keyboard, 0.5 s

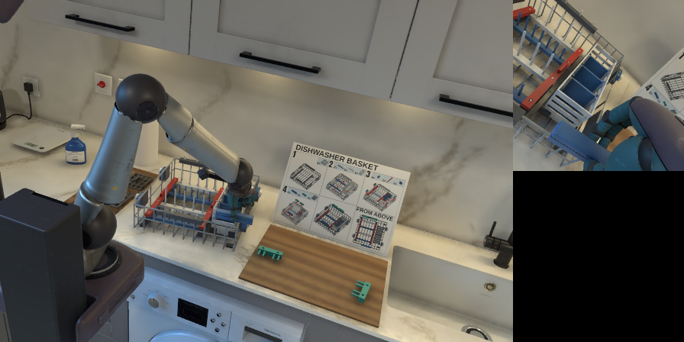R 31 746 1108, 1 100 0, 18 -1 98, 15, tips 15 31 124, 24 61 125, 6 61 125, -10 42 56, -22 41 51. Base. Camera 900, 6 47 88, 99 -13 0

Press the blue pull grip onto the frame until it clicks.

> a117 r1 w29 e1 x14
